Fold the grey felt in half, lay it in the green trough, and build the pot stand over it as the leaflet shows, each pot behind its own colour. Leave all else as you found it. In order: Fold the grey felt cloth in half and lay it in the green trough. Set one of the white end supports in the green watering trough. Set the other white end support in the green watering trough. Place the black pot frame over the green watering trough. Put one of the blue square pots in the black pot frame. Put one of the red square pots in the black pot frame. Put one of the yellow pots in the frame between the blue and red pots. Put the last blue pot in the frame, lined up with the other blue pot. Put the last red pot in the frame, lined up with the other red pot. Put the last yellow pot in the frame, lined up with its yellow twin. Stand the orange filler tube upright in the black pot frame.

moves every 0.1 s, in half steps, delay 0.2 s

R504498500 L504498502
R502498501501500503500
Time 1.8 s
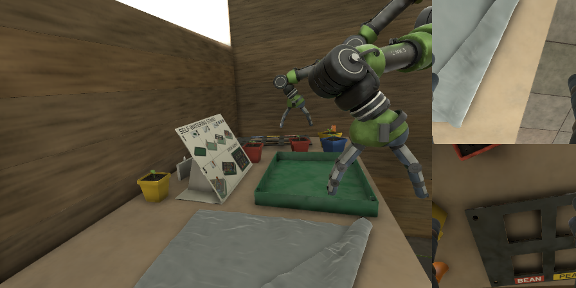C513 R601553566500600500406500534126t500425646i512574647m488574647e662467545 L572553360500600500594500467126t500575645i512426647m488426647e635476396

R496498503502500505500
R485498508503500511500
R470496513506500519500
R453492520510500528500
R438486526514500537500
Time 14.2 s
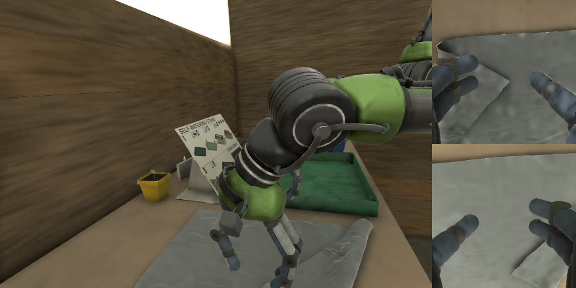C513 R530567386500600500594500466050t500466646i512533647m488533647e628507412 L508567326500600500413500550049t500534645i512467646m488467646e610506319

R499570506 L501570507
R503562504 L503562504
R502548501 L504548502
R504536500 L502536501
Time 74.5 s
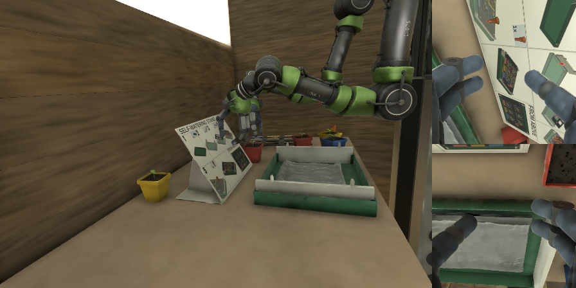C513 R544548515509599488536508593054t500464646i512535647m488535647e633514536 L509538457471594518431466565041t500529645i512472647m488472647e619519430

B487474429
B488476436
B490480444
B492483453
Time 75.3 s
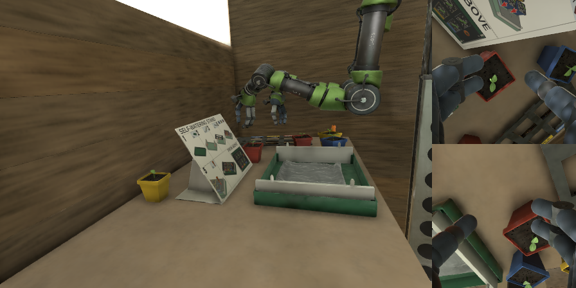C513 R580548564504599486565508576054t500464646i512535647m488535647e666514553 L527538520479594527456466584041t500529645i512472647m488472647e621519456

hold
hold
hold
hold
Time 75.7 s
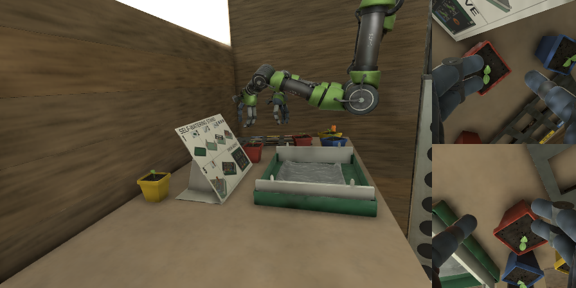C513 R582548566504599486566508575054t500464646i512535647m488535647e669514554 L528538524479594527458466584041t500529645i512472647m488472647e621519458

R504500505500498500500
R503502511500496500500
R500506525502492501500
R500510541503486499500
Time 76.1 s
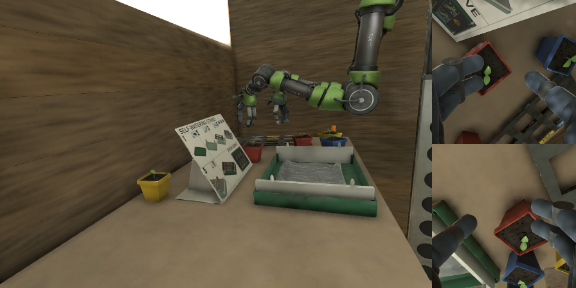C513 R582548567504599486566508575054t500464646i512535647m488535647e668514554 L529538524479594527458466584041t500529645i512472647m488472647e622519458

R502516560504478500500
R503522579505472498500
R501530598506466501500
R500536614506462501500
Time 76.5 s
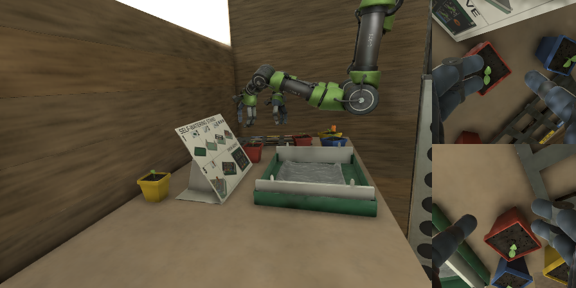C513 R582550572505599488560507579054t500464646i512535647m488535647e666513556 L528538524479594527458466584041t500529645i512472647m488472647e621519458

R496546621508462502500
R491554618511464506500
R485560603511472508500
R481560585511480508500
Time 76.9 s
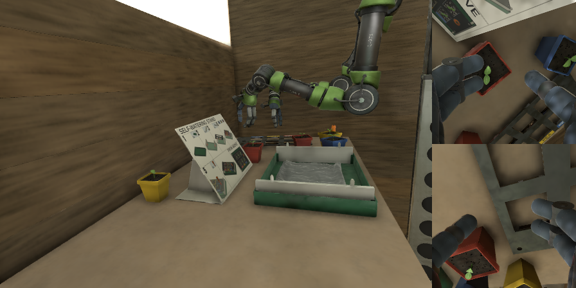C513 R581558593507600493540504592054t500464646i512535647m488535647e656507568 L528538524479594527458466584041t500529645i512472647m488472647e622519458

R481552565511486508500
R484544546510492507500
R491530529508494507500
R494518515
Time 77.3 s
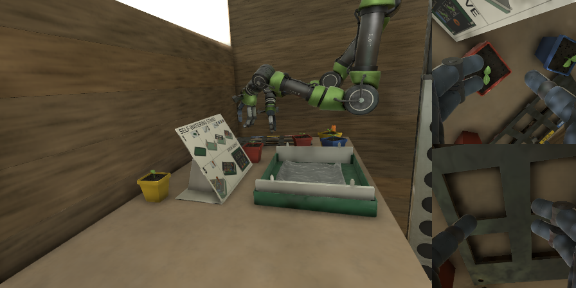C513 R578568608503600499528500596054t500464646i512535647m488535647e650501575 L528538524479594527458466584041t500529645i512472647m488472647e622519458

R499508506
hold
hold
hold
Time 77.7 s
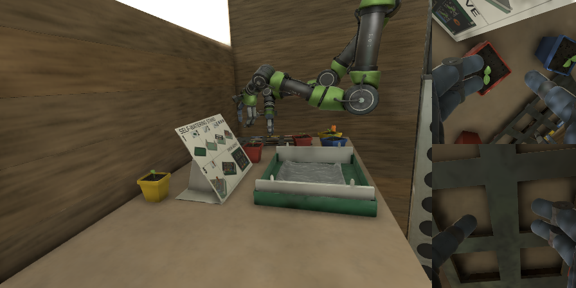C513 R577571611501600502526498596054t500464646i512535647m488535647e649500576 L529538524479594527458466584041t500529645i512472647m488472647e622519458

hold
hold
R502498496
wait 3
R501506498
R501514498
R500530500
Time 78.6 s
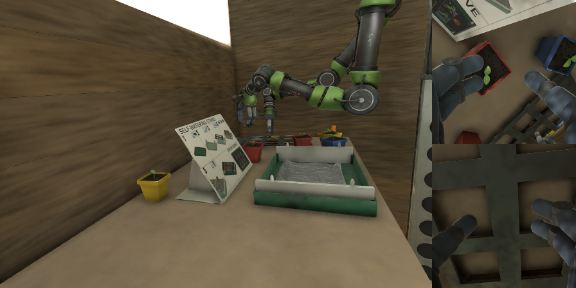C513 R576571611501600502526498596054t500464646i512535647m488535647e649500576 L529538524479594527458466584041t500529645i512472647m488472647e622519458

R500540500
R500544500
R501538498
R503528499
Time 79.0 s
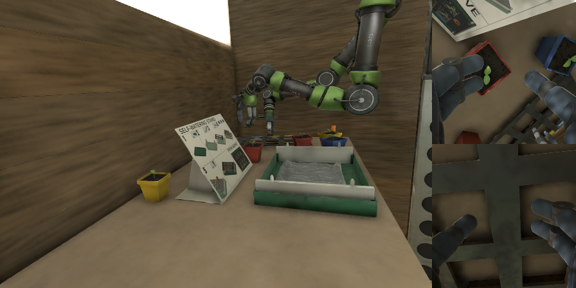C513 R576577611501600502527498596054t500464646i512535647m488535647e648498577 L529538524479594527458466584041t500529645i512472647m488472647e622519458

R503516499
R503508499
hold
hold
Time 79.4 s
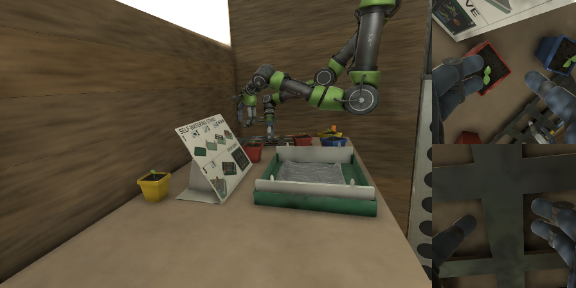C513 R576582611501600502526498596054t500464646i512535647m488535647e646497578 L528538524479594527458466584041t500529645i512472647m488472647e622519458

hold
Rt500504500i500496500m500496500
R503500499t500512500i500488500m500488500
Rt500512500i500488500m500488500
Rt500512500i500488500m500488500
Rt500503499i500498499m500497499
